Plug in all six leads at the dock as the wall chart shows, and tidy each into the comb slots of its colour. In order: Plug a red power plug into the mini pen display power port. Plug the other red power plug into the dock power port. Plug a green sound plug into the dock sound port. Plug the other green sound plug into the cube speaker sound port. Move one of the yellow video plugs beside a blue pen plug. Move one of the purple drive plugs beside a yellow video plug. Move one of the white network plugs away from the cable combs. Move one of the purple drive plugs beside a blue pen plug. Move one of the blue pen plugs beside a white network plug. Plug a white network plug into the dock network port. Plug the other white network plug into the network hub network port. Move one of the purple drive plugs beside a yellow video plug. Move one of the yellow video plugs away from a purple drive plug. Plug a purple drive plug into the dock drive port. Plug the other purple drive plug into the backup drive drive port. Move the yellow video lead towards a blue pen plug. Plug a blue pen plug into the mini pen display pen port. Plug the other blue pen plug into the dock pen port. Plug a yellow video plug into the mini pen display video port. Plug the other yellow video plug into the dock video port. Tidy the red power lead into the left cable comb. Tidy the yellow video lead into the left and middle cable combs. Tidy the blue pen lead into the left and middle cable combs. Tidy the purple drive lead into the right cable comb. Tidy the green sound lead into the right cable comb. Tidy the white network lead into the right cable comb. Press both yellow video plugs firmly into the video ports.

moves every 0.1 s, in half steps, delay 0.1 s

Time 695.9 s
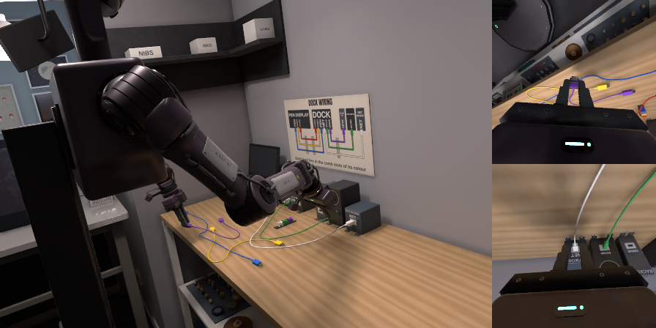C513 R555620513545585525451500587020e490561418 L421622553526596495516501599017e336528535

L500516544500536500500
L502516546502536500500
L500516546502536500500
L500516546500536500500
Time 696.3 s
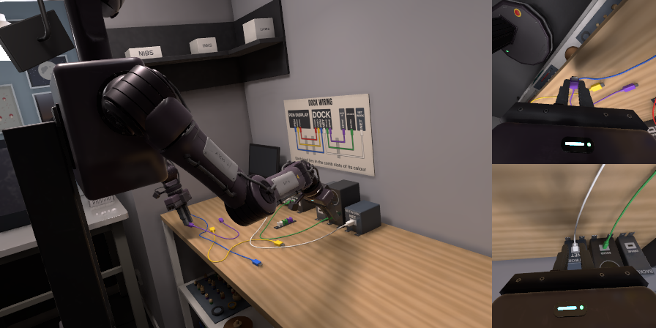C513 R555620513545585525451500587020e490561418 L421626564524596488543501590017e344524546

L500516546500534500500
L500516544502534500500
L500522534502528500500
L501526524500520500500
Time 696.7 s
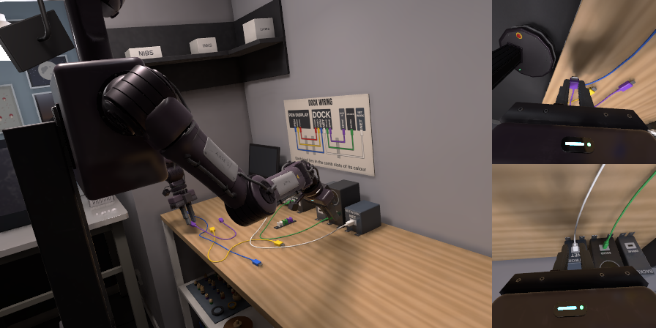C513 R555620513545585525451500587020e490561418 L421630575520596482566501575017e353527552

L501528510500512500500
L500530500
L498526498
L498518498
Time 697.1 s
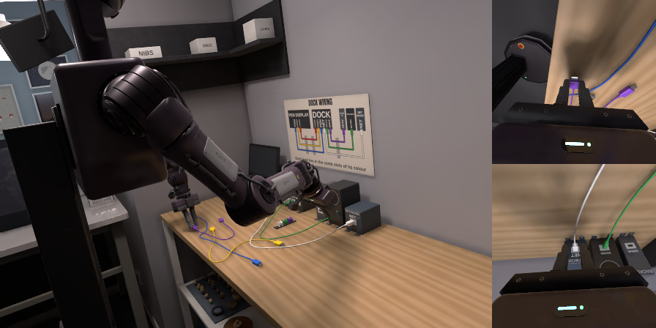C513 R555620513545585525451500587020e490561417 L422637579518596479574501568017e359534552

L499514496
L499512496502500502500
hold
L499508494
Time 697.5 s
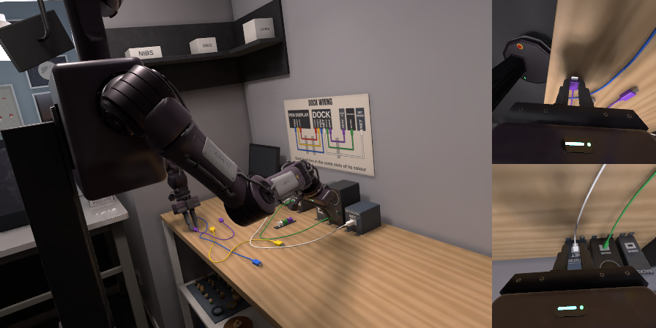C513 R555619513545585526451500587020e490561418 L422638579518596480574500568017e360535551

hold
L499506494500500500511
hold
hold
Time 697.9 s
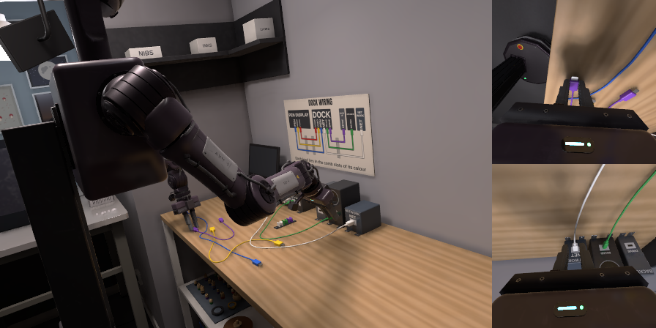C513 R555620513545585525451500587020e490561418 L422638579518596479574500567017e360535551

hold
R499498496500502500515
L498488496
L498480496
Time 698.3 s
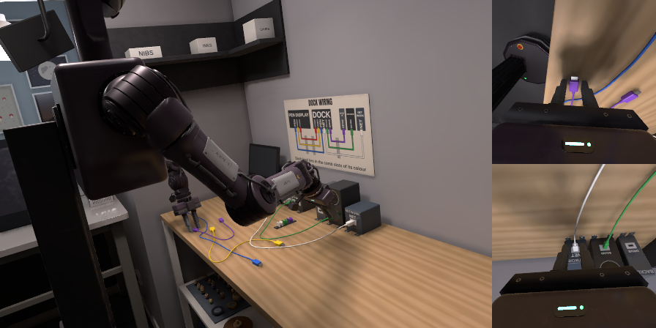C513 R555620513545586525451501587020e490561418 L422640579518596479574501567028e360536551

L499466496
R498498496500498500500 L501454494500498500506
R495498495500496500500 L507454491500490500500
R493500491500494500500 L514464484500482498500
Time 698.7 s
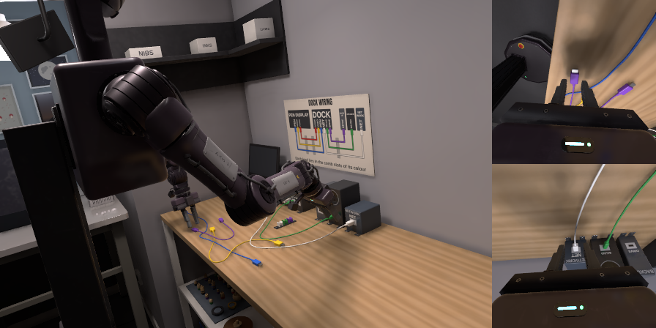C513 R555620513545586525451501587035e490561418 L422633579518596480573501568028e358531552

R491500489500492502500 L520478479498474498500
R488500487500490502500 L523490475498468498500
R486500488500488500500 L527496472498464496500
R486500486500488500500 L527496472499464496500
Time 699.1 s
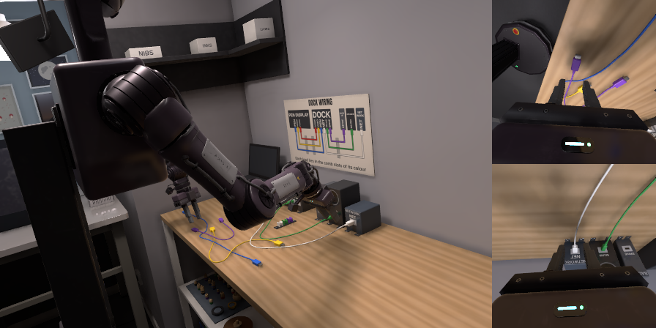C513 R553620511543586528446500584035e490563415 L427628575523596483559501581034e354528552

R486500486502488500500 L529496472499464496500
R484502488500488500500 L529496472498464496500
R486500488500488500500 L529496472498464496500
R486500488500488500500 L527498472500464498500
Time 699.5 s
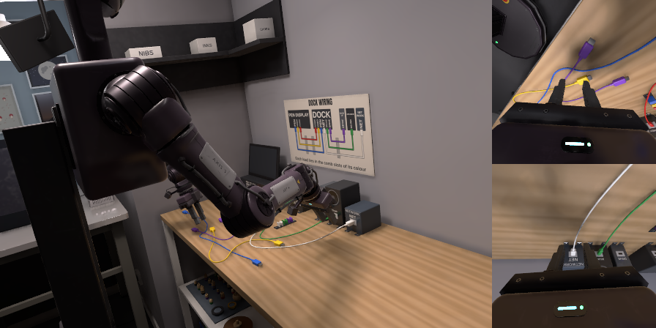C513 R550620509540586532438500578035e488565410 L433628569529595489534501594034e351531548

R486502488500488500500 L527498472502464498500
R486502486500488500500 L529496472499464496500
R486502486500488502500 L529496472499464496500
R486500488500488502500 L527496472501464496500
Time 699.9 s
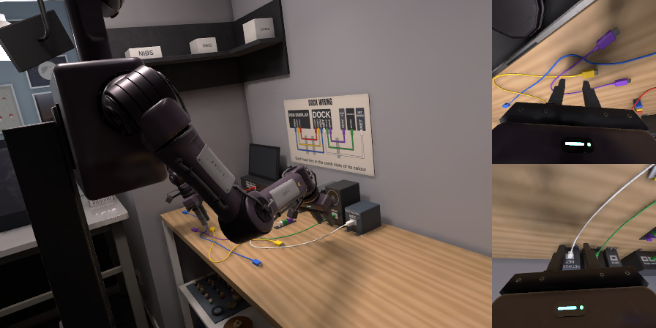C513 R547621506537586535431500572035e487566406 L440627564533594497507501600034e349536544

R486500488500488500500 L527496472501464496500
R486500486500488500500 L529498472499464496500
R486500486500488500500 L529498472501464496500
R486502488500488500500 L529496472502464498500
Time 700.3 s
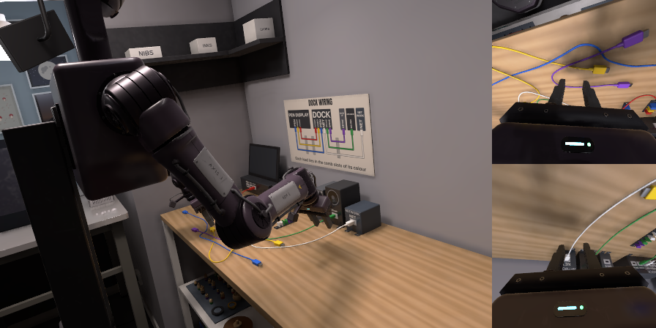C513 R544621504533586538424500566035e486567403 L446627558535593507479501598034e349543539

R486502488500488500500 L529496472502464498500
R486500488500488500500 L529496472501466496500
R486500486500488500500 L527498472501466496500
R486500486500490502500 L529496472502464498500
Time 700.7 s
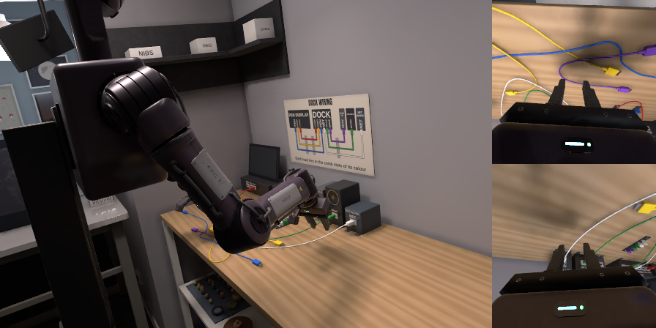C513 R541622502530586541419500558035e485568400 L452627553534592518453501588034e352551532

R486500488500488502500e505498491 L529496472504464498500
R486502488500488500500 L527498472504464498500
R488502487500488500500 L527498474502464498500
R486502488500488500500 L529496474504464498500
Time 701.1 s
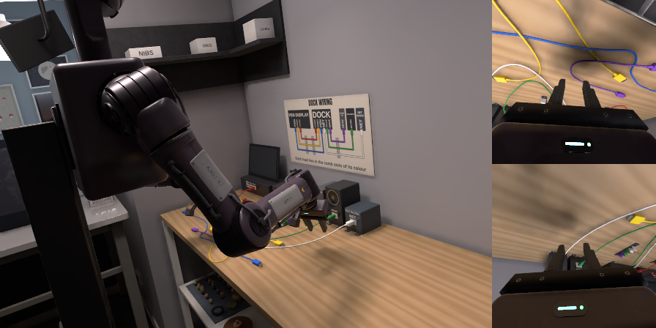C513 R538622499526586544414500551035e485568397 L459627547529591528430500571034e356558526

R486500488500488500500 L529496472504464498500
R484500488500488500500 L527498472504464498500
R486500488500488500500 L527498474504464498500
R486502488500488500500 L527496474504464498500
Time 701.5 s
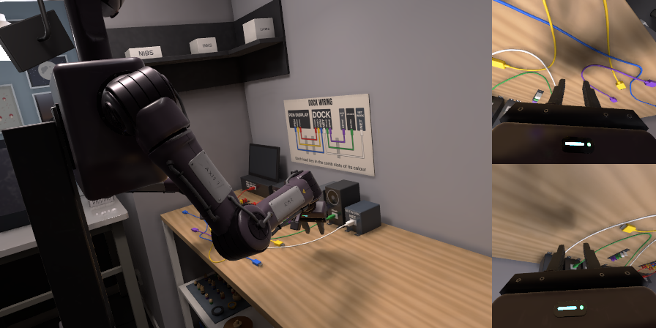C513 R535623497521586546409500543035e484568394 L465626541521590537413500549034e365562527

R486502488500488500500 L529498472504464499500
R486500486498488500500 L529498472504464499500
R484500486498488502500 L527496474502466500500
R484502488500488502500 L527496474502466500500
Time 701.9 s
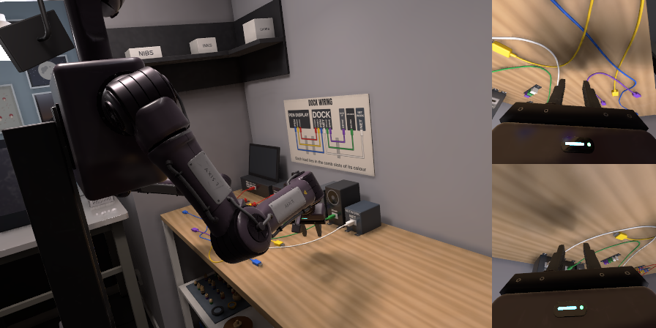C513 R533623494517587547406500534035e484568392 L472626536510589545403500523034e378565531

R486500488500488500500 L527498472504464499500
R486500488500488500500 L527498472504464499500
R487500490500488500500 L527496474504464499500
R485500490500490500500 L527496474504464499500
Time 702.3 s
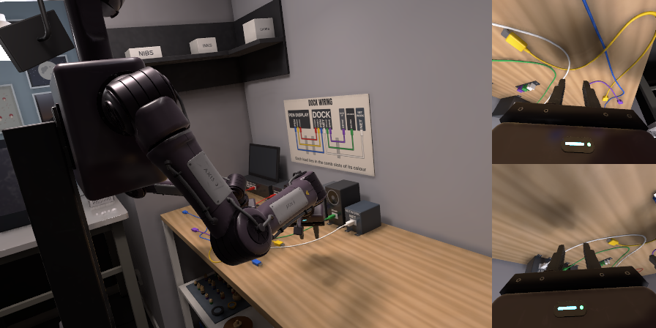C513 R530624492512587548403500525035e484568390 L478626530498588548400500495034e393567528

R484500488500490500500 L527498474502466500500
R486502488500488500500 L525498475502468500500
R489500491500490500500 L518496480502474502500
R491500495500494500500 L512496486502482502500
